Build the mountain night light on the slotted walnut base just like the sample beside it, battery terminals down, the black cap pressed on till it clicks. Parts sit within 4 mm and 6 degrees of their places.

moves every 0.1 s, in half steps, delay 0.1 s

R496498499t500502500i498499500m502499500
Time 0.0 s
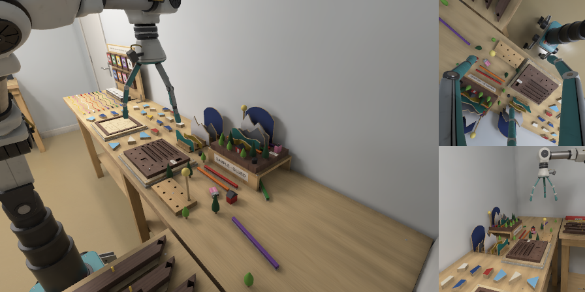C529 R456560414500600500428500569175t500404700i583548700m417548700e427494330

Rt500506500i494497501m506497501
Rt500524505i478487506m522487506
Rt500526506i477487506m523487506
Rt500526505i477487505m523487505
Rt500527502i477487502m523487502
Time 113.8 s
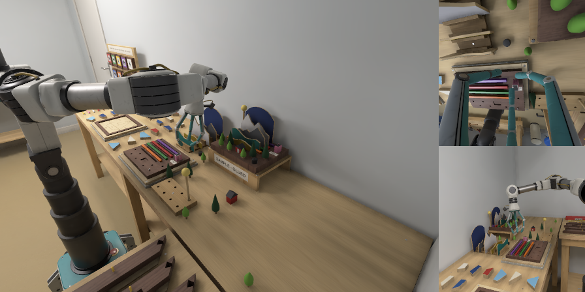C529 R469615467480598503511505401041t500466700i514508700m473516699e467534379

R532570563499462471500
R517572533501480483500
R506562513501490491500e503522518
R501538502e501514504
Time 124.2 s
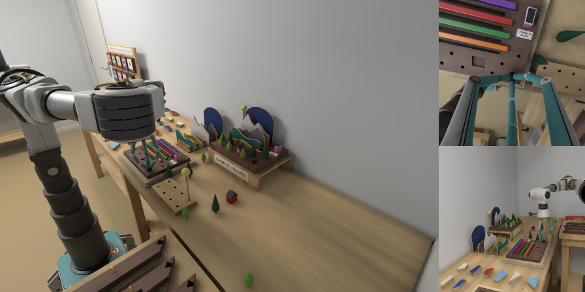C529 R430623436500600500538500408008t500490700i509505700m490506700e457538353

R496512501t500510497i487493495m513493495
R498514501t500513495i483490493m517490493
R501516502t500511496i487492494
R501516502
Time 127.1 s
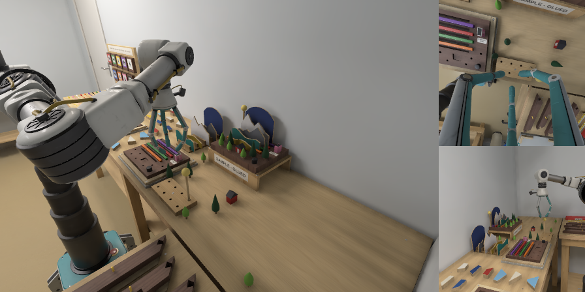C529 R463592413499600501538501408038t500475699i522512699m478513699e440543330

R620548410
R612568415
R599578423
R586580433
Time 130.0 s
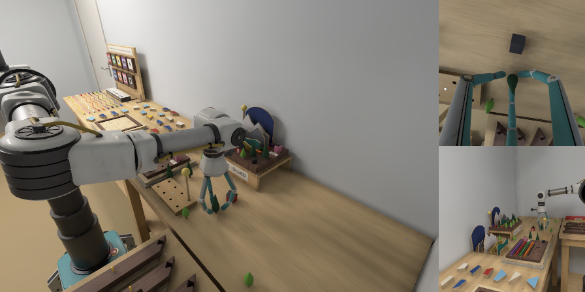C529 R498633388500600500538500408032t500478699i519511699m481511699e434546326

Rt500504500i496498500m504498500
Rt500504500m504498500
Rt500504500i496498500m504498500
Rt500501500i499499500m501499500
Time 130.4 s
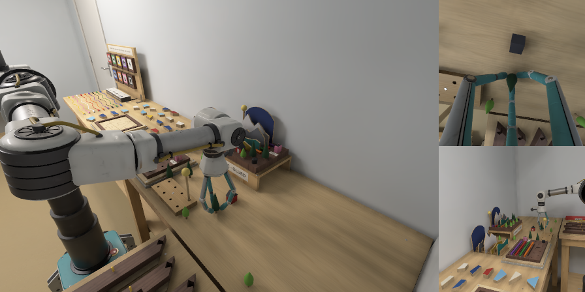C529 R498633388500600500538500408023t500482699i516509699m485509700e434546326

Rt500506498i491495497m509494497
Rt500512495i484490493m517490493
R498494501t500516494i479488491m521488491
R496474501
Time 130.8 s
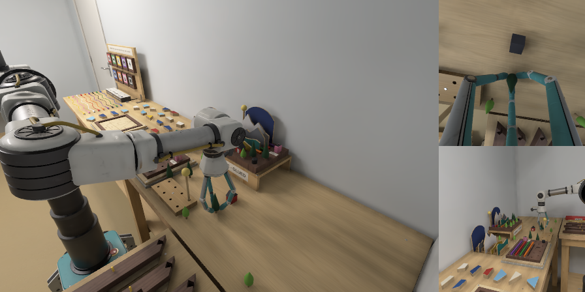C529 R498633388500600500538500408020t500484698i514509699m486508699e434546326

R491448505
R476416518500502500500i481488492
R460394533
R446376548500504500500
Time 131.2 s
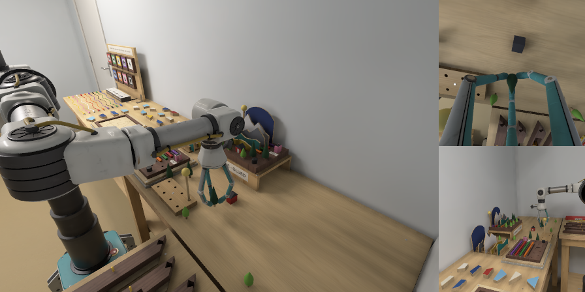C529 R496624389500600500538500407020t500484698i514509699m486508699e434546325

R436368556498506501500
R429364562498506501500
R424366566498506501500
R414382573501508502500
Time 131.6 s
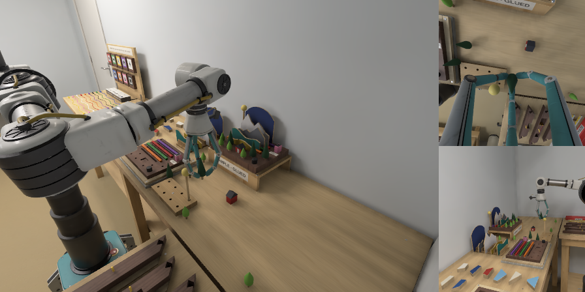C529 R486602398501600500535499406020t500484698i514509699m486508699e435544326

R404400582501508502500
R391432593501510502500
R383460602501510502500
R378492605501510502500
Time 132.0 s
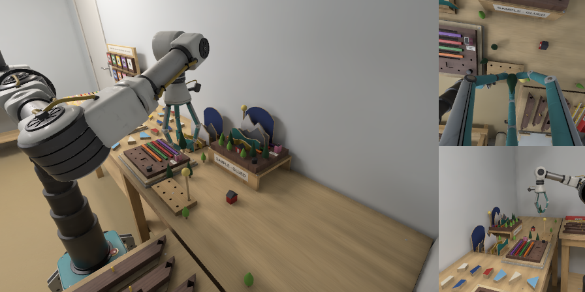C529 R470587412501600500530500405020t500484698i514509699m486508699e441542332

R378520605501510502500
R384550599501510502500
R393576592501510502500t500513496m521489491
R402598583501508502500
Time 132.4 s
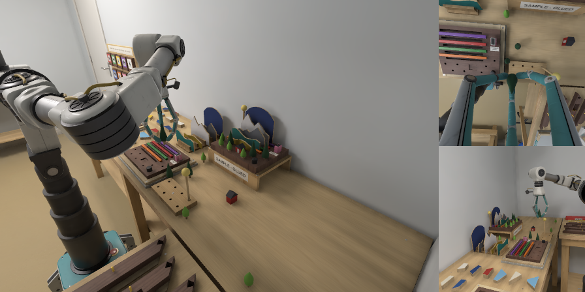C529 R450591430500600499525499403020t500484698i514508699m486508699e450539343

R410612574501508502500
R420612567501506502500
R430604558502506499500
R448588541502504499500e524484549
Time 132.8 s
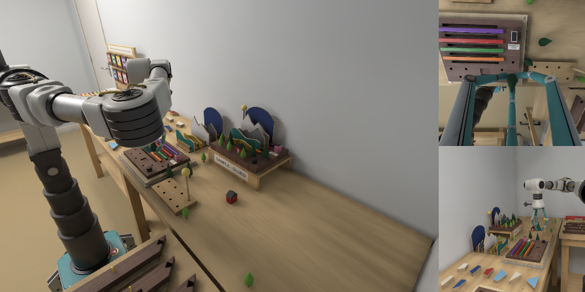C529 R435610442500600499521499402020t500484698i515508699m487508699e459542357

R466572525e512480526
R485542511e502476508
R492520502i480490492m520488492e497502490
Re496502487
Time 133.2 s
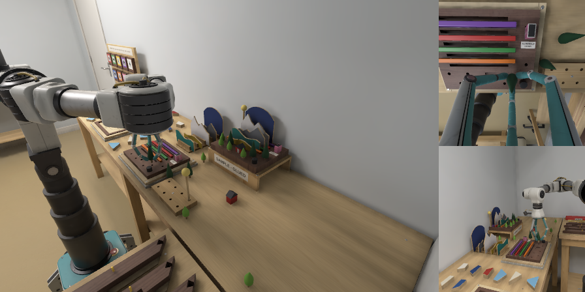C529 R430621447500600499519499402020t500484698i515508699m487508699e463540366

hold
hold
hold
hold
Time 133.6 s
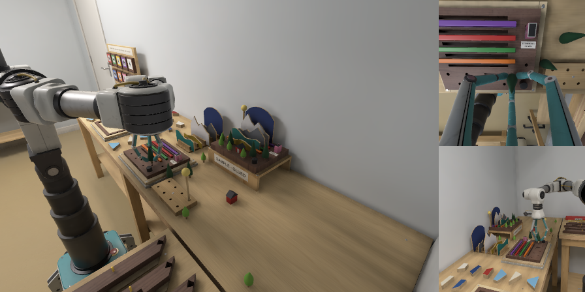C529 R430622446500600500519500402020t500484698i514509699m486508699e463540365

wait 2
R496500501502502499500
R496502499504502499500
R495506497
R497506497
R497508499
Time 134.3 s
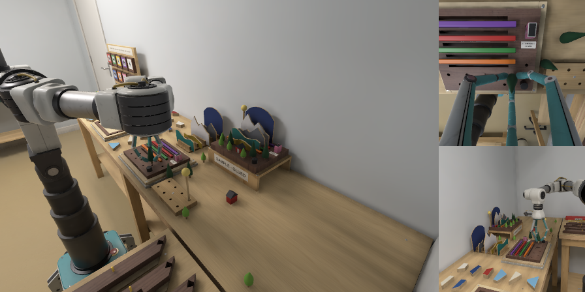C529 R430622446500600501518501402020t500484698i514509699m486508699e463541364

R498510501
R496510501
R496510501
R496510501
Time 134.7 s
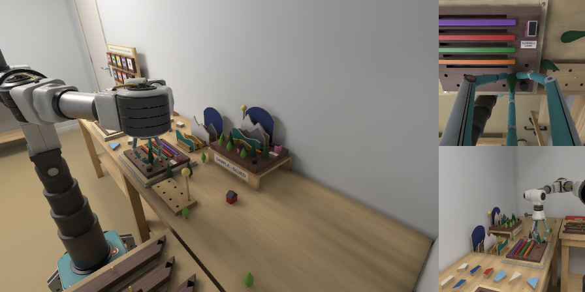C529 R430624446500600501518501402020t500484698i514509699m486508699e462541364

R496512501i480488492m521489491
R498510501
R498508501
hold
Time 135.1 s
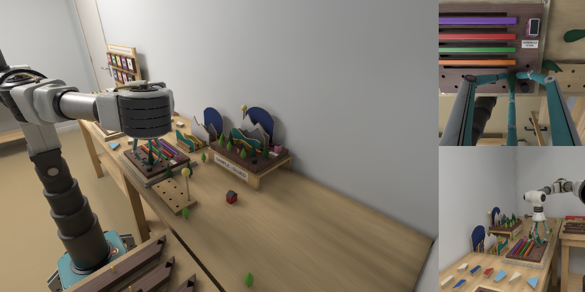C529 R430626446500600501518501402020t500484698i514508699m486508699e463542364

hold
Rt500510497i485492494m516492494
Rt500503499i495497498m505497498
Rt500499500i501500500m499500500
Rt500499500i501500500m499500500
Rt500498500i501501500m499501500
Rt500498500i502501500m498501500
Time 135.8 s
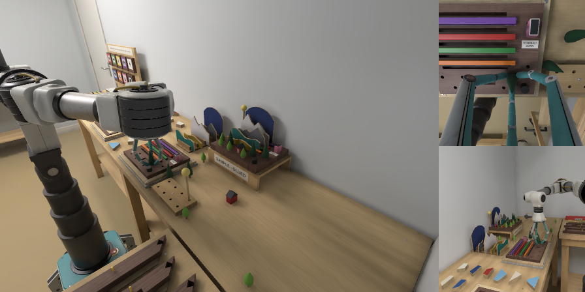C529 R430627446500600501518501402023t500482698i516509699m485509699e463542364

Rt500497500i502501500m498501500
Rt500499500i502501500m497501500
Rt500498500m498501500
Rt500498500i501501500m498501500
Rt500498501
hold
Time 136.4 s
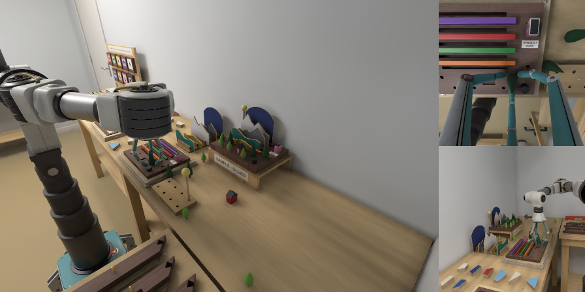C529 R430627446500600501518501402032t500477699i519511699m481511699e463542364

Ri501500501
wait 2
R496476501t500499500i500501500m499500500
R496450501
R496414501
R499390498500502500500
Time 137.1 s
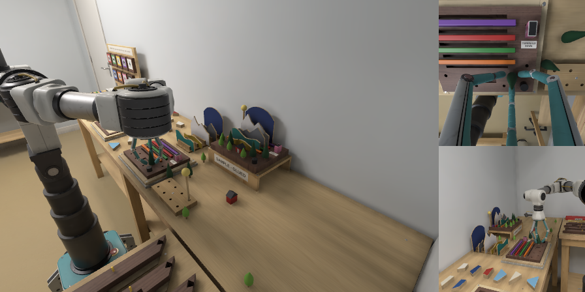C529 R430622446500600502518501402034t500477699i520512700m480511699e463541364

R508370485500506500500
R520366464500514500500
R542388432501524502500
R560420404499536503500
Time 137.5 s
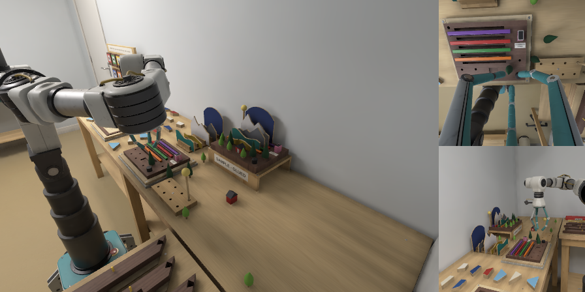C529 R433602443501600502514502401034t500476699i520512700m480511699e460536360

R576456382498544501500
R581476372498546501500
R584490369498548501500
R584492369498548501500
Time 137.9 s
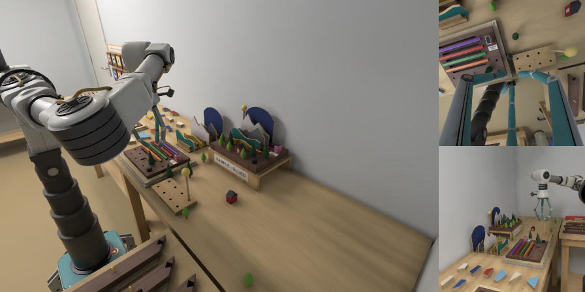C529 R446594424500600502489502401034t500476699i520512700m480511699e447540339

R583494371496548499500
R583494371496548499500
R583502371496548499500
R582516374497546499500
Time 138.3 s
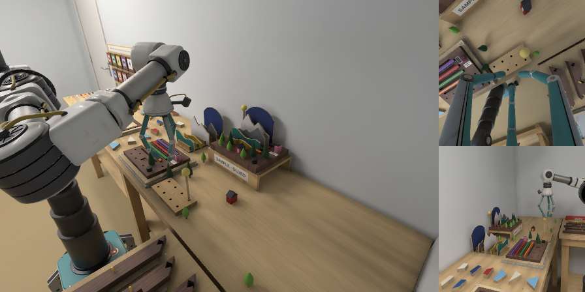C529 R461593402499600501462501408034t500476699i520512700m480511699e431545323

R568550390497540499500
R555586414497532499500
R534610447497520499500
R517616474
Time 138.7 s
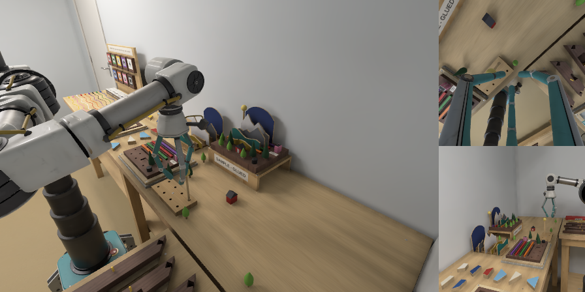C529 R472603384499600501442500419034t500476699i520512700m480511699e420547316

R504600492499504496500
R497578499
R496546501
hold
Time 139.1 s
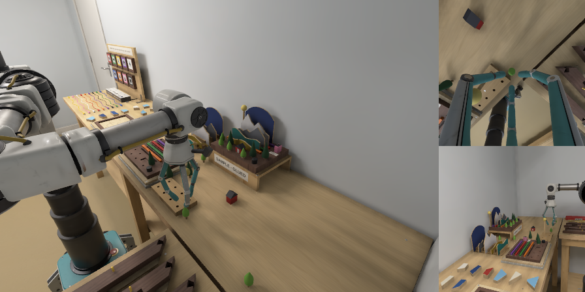C529 R474620381500600500439500421034t500476699i520512700m480511699e416546314

hold
Re499546503
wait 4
R498510501
R499524503
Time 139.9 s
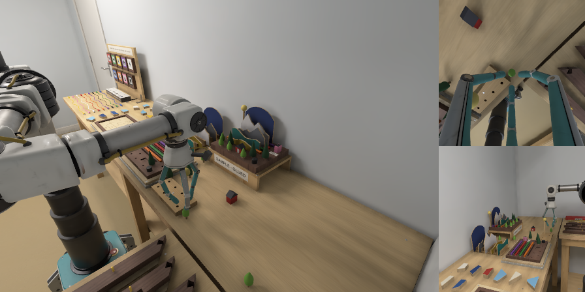C529 R474621381500600500439500421034t500476699i520512700m480511699e416546314

R499542503
R499550503
R498550501
R498540501500500500500
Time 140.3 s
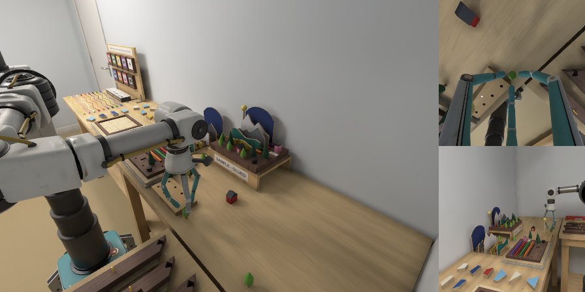C529 R474627382500600500439500421034t500476699i520512700m480511699e417546314

R496524501
R496510501
hold
hold
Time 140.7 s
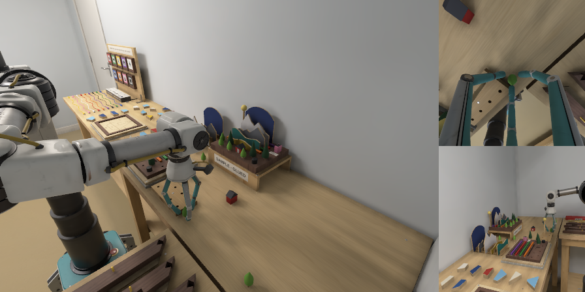C529 R474633382500600500439500421034t500476699i520512700m480511699e418545315

hold
Rt500505500i495497500m504498500
hold
Rt500505500i495497500m504498500
Rt500505500i495497500m504498500
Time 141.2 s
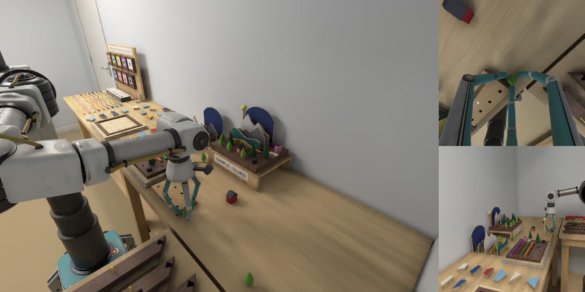C529 R474633382500600500439500421026t500480699i516510700m482510699e418545315

Rt500505500i495497500m504498500
Rt500505500i495497500m504498500
R498498501t500503499i496497498m504498499
Rt500508497i488492495m511493496
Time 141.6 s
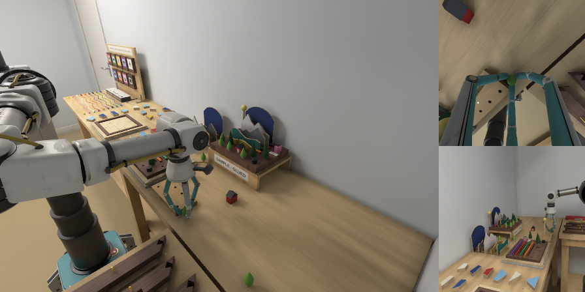C529 R474633382500600500439500421019t500485700i513508700m485509700e418545315

Rt500514494i481488491m519489492
Rt500516494i479488491m521488491
R498484501
R498462501
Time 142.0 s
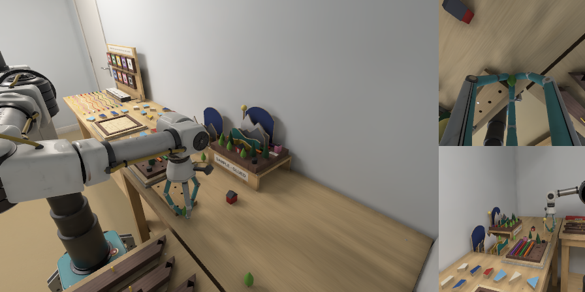C529 R474633382500600500439500421016t500486699i511507699m486508699e418545315

R498430501i480487491e492506496
R496398501t500514495e491506499
R495372504e498508501
R494354506
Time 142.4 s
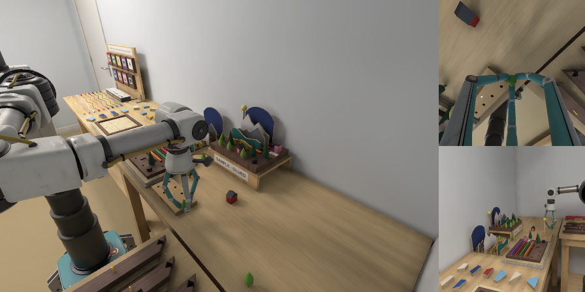C529 R474624382500600500439500421016t500486699i511507699m486508699e417546314

R479356526
R455374552
R430414583
R412460605
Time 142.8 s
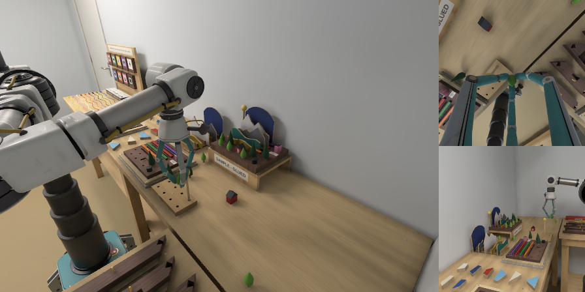C529 R472601385500600500439500421016t500486699i511507699m486508699e419546315

R401500617
R396520623
R396528623
R396528623
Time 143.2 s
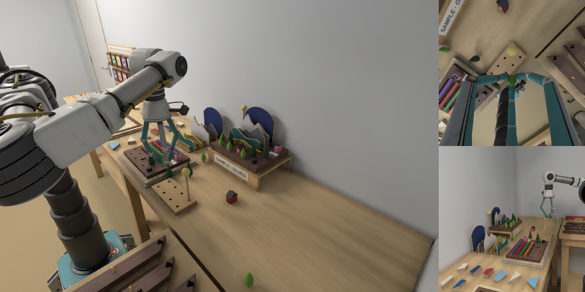C529 R456597403501600499439500421016t500486699i511507699m486508699e429543322

R396530623
R394530623
R394530623
R394528622
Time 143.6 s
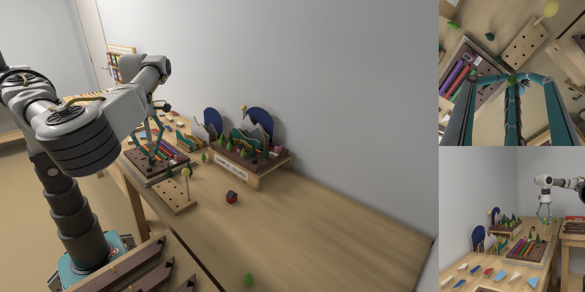C529 R439603424501600499439500420016t500486699i511507699m486508699e447543338

R394528622e591480669
R394528622i479488490
R395528621
R395528621
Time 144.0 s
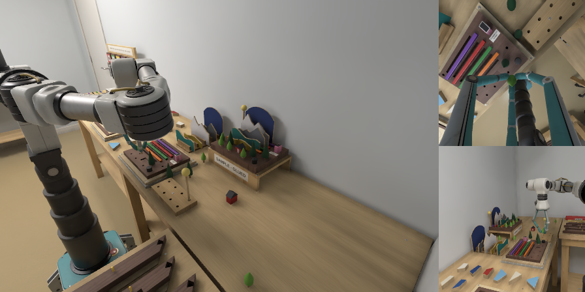C529 R422608445500600499439500421016t500486699i511507699m486508699e464541369

R400532615
R410536606503498501500e502516673
R428544579
R456552547
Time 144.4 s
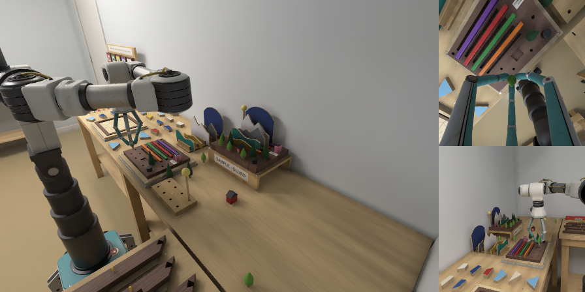C529 R405613464500600499439499420016t500486699i511507699m486508699e469542405

R477548520i480488491m522489491
hold
hold
R498502501
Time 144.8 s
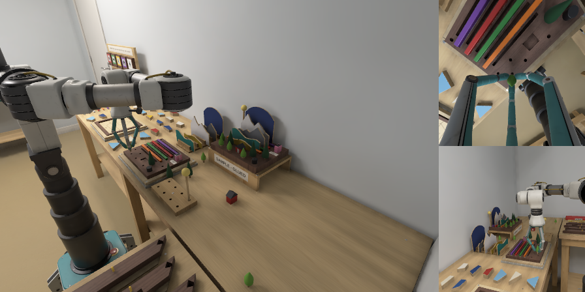C529 R400621471500600500440500420016t500486699i511507699m486508699e468546415

R498500501
hold
hold
hold
hold
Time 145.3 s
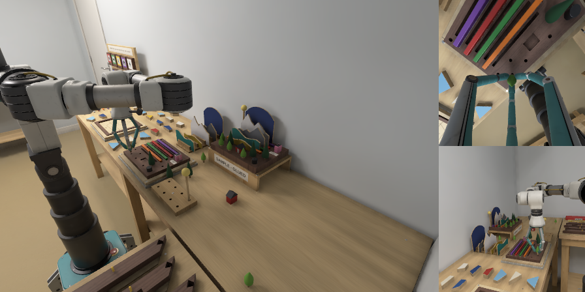C529 R400622471500600500440500420016t500486699i511507699m486508699e468546415

hold
R497500499
R499504498501502502500
R499508496501502504500
R499508496
R497508499
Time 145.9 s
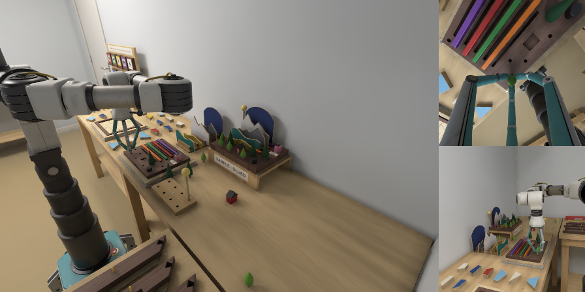C529 R400623470498600500439499421016t500486699i511507699m486508699e469547414

R498508501
R496510501
R496512501
R496512499
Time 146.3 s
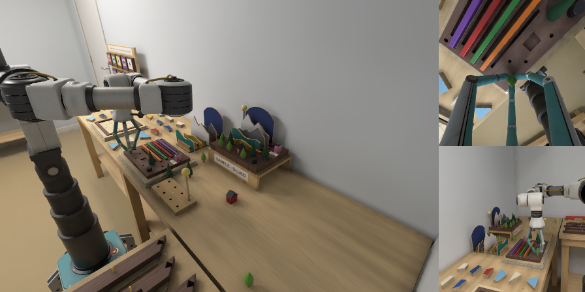C529 R400625470498600501439499421016t500486699i511507699m486508699e469548413

R496512501
R498510501
R498508501
hold
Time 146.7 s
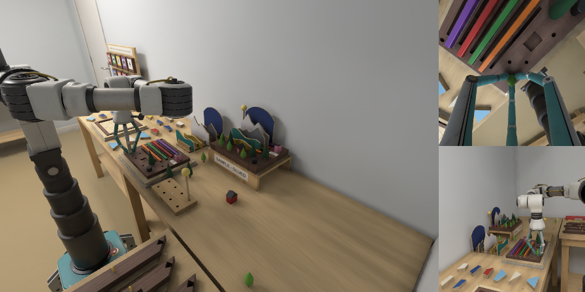C529 R400627470498600501439499421016t500486699i511507699m486508699e469550413

R496498501
hold
hold
hold
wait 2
